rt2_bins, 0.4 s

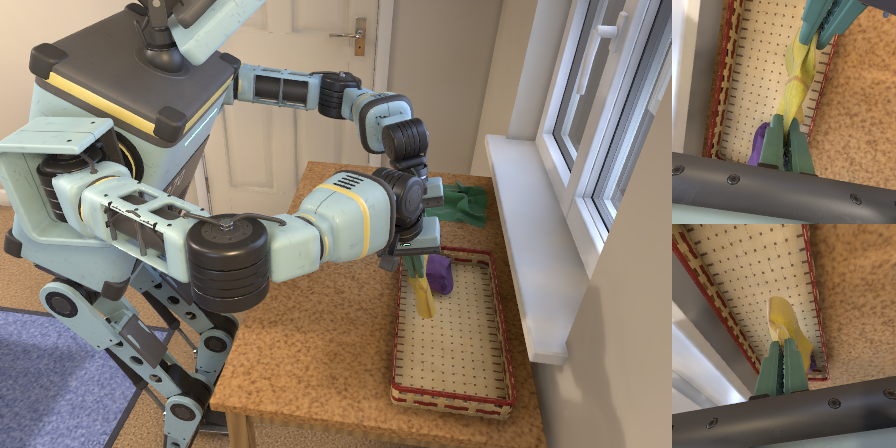R 599 -121 943, 27 24 -93, -96 6 -26, 4. L 607 -26 945, 26 -24 -94, -96 -1 -26, 4. Base. Camera 544 -883 1561, -11 82 -57, 99 14 2

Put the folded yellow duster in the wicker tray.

0 203 120 115 127 102 129 253 199 122 115 128 101 134 255 128 128 128
